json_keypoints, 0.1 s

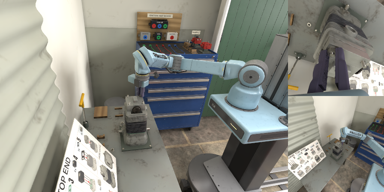R 599 -77 253, 0 0 -100, -65 76 0, 12. Camera 746 663 691, -18 -84 -51, -98 18 5
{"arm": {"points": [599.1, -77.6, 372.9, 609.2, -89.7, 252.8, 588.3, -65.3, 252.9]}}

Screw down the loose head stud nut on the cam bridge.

{"arm": {"points": [600.1, -77.8, 371.9, 604.7, -86.4, 251.9, 594.9, -68.8, 251.9]}}
